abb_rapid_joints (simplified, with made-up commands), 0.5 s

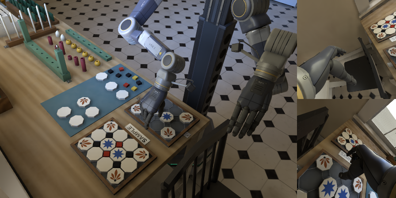R joints -15 57 -72 66 18 -78 73, 503 155 57, 0 0 -100, 100 9 0, 45, tips 15 6 125, 15 88 125, 6 44 74, -10 41 66, -21 39 60. L joints 73 46 -39 112 42 -104 4, 422 420 231, 0 0 -100, -98 -19 0, 96, tips 15 12 123, 21 -106 124, 4 -106 125, -13 -107 122, -28 -104 102. Torso joints 602. Base. Camera 952 539 741, -53 -49 -69, -71 71 4
T_ROB_R: MoveAbsJ [-14.6,57.1,-72.4,65.7,17.8,-78.2,73.3], v10, fine, tool0;
T_ROB_R: g_MoveTo 45.3;
T_ROB_R: Set_thumb [14.9,5.7,124.7];
T_ROB_R: Set_index [15.4,88.0,125.2];
T_ROB_R: Set_middle [6.4,43.9,74.2];
T_ROB_R: Set_ring [-9.7,40.6,66.1];
T_ROB_R: Set_little [-21.5,38.9,59.6];
T_ROB_L: MoveAbsJ [73.1,45.7,-38.9,112.0,41.9,-104.2,3.8], v10, fine, tool0;
T_ROB_L: g_MoveTo 96.0;
T_ROB_L: Set_thumb [15.1,12.0,123.1];
T_ROB_L: Set_index [21.1,-105.7,124.2];
T_ROB_L: Set_middle [4.0,-106.2,125.3];
T_ROB_L: Set_ring [-12.5,-106.9,121.5];
T_ROB_L: Set_little [-28.1,-104.4,102.2];
Set_torso [601.7];
Set_base [0.0,0.0,0.0];

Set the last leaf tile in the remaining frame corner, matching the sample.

T_ROB_R: MoveAbsJ [12.4,53.8,-77.8,78.8,25.8,-66.0,47.1], v300, fine, tool0;
T_ROB_R: g_MoveTo 45.5;
T_ROB_R: Set_thumb [14.8,5.8,124.7];
T_ROB_R: Set_middle [6.4,43.3,73.6];
T_ROB_R: Set_ring [-9.8,40.6,65.4];
T_ROB_L: MoveAbsJ [73.3,45.6,-38.9,111.9,41.9,-104.1,3.6], v10, fine, tool0;
